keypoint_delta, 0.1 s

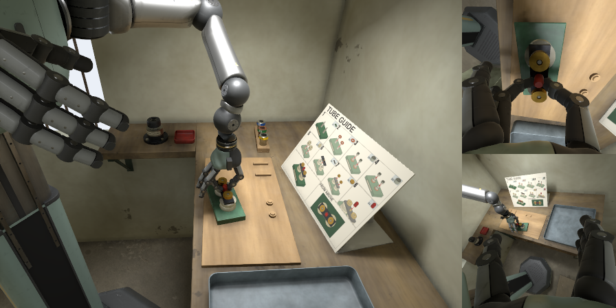R -147 124 288, 66 60 45, 44 17 -88, 126, tips 0 -75 145, 23 74 147, 0 74 147, -23 74 147. L -2 606 712, -1 100 -3, 98 1 20, 9, tips 0 14 143, 23 -81 144, 0 -13 145, -23 -77 145. Base. Camera 695, 1 56 83, 100 -3 0

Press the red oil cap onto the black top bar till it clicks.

R504500501499501499499501499 L501500501491500498509500501t500471483i500502501m500545468r500499500 B500500500
